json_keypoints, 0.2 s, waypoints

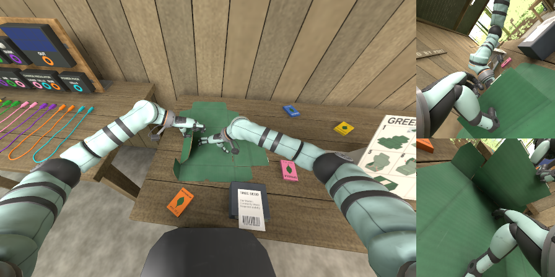R 514 -25 -2, 1 2 -100, 29 96 2, 81, tips 15 -31 89, 18 110 90, 4 111 91. L 508 46 114, 3 -41 -91, -5 91 -41, 29, tips 13 -11 90, 13 -68 91, 5 -38 63. Base. Head 0 44. Camera 148 -1 558, 61 0 -79, 0 -100 0
{"right": {"points": [512.6, -27.0, 117.7, 499.5, -73.2, -3.3, 528.5, 23.1, -1.3], "thumb": [14.7, -31.3, 88.7], "index": [18.2, 110.1, 89.8], "middle": [3.6, 111.1, 90.6]}, "left": {"points": [504.4, 95.2, 223.1, 506.7, 68.3, 103.6, 509.2, 23.4, 123.9], "thumb": [12.7, -10.9, 90.4], "index": [13.0, -67.5, 91.3], "middle": [5.3, -38.2, 62.7]}, "base": [0.0, 0.0, 0.000], "head": [0.001, 0.766]}

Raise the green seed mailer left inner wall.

{"right": {"points": [513.9, -24.5, 107.2, 498.5, -74.7, -11.9, 527.6, 21.6, -13.7], "thumb": [15.8, -30.4, 89.6], "index": [18.1, 109.3, 89.4], "middle": [3.5, 102.5, 95.9]}, "left": {"points": [506.5, 80.1, 210.5, 508.0, 61.3, 89.5, 510.6, 15.9, 106.3], "thumb": [12.9, -10.8, 89.9], "index": [12.7, -67.6, 91.3], "middle": [5.4, -36.7, 62.5]}, "base": [0.1, 0.0, 0.000]}
